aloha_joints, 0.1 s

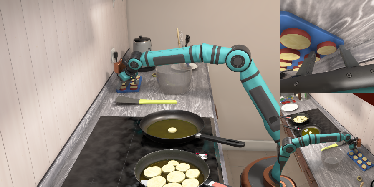R joints 39 25 73 -19 50 33, 777 -651 24, 25 -52 -81, 90 44 0, 60. Camera 1311 1169 717, -31 -88 -37, -93 35 -5
[0.681, 0.442, 1.269, -0.327, 0.878, 0.578, 0.54]

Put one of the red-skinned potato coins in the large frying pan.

[0.682, 0.442, 1.268, -0.326, 0.879, 0.576, 0.51]
